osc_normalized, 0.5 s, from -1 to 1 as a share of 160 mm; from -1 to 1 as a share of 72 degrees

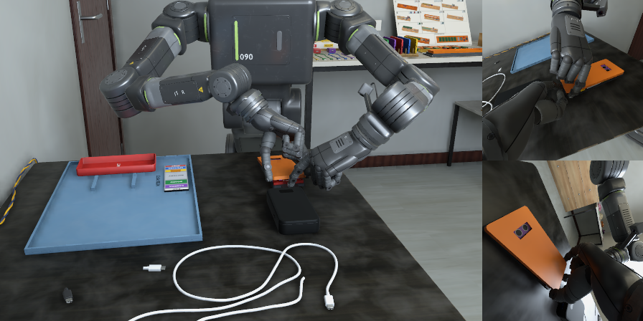R 541 66 777, 48 12 -87, -25 97 0, 43, tips 15 7 125, 14 85 125, 6 45 63, -10 42 56, -22 41 51. L 560 136 758, -34 -7 -94, -22 98 1, 0, tips 33 -78 94, 29 -111 121, 6 -41 64, -10 -37 59, -22 -37 55. Base. Camera 1502 32 1161, -94 -6 -35, -6 100 -1

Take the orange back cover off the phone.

[0.001, -0.004, -0.066, 0.000, 0.000, 0.000, 0.42, -0.020, -0.120, 0.049, -0.017, 0.122, 0.060, 0.000, 0.000, 0.000, -0.006, 0.005, 0.001, 0.000, 0.000, 0.000, 0.010, -0.025, 0.061, 0.000, 0.000, 0.000, 1.00, 0.000, 0.000, 0.000, 0.000, 0.000, 0.000, 0.000, 0.000, 0.000, 0.000, 0.000, 0.000, 0.000, 0.000, 0.000, 0.000, 0.000, 0.000]
